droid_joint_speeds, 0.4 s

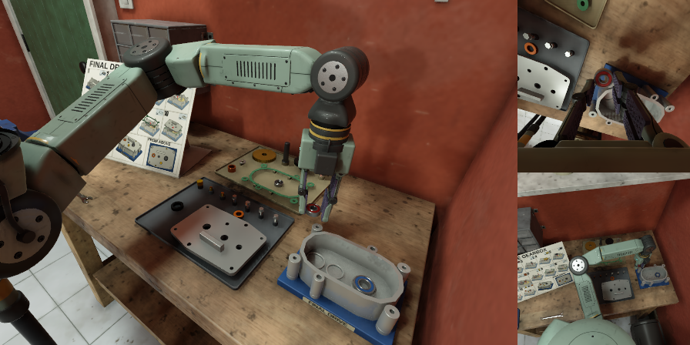R joints -45 111 81 102 68 94 -111, 697 -77 108, 0 0 -100, 79 -61 0, 30. Torso joints 614. Base. Camera 410 -372 432, 40 74 -54, 89 -46 4

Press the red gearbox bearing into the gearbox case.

[0.18, 0.11, 0.00, 0.06, -0.11, -0.07, -1.82, 0.83, -0.001, 0.000, 0.000, 0.000]
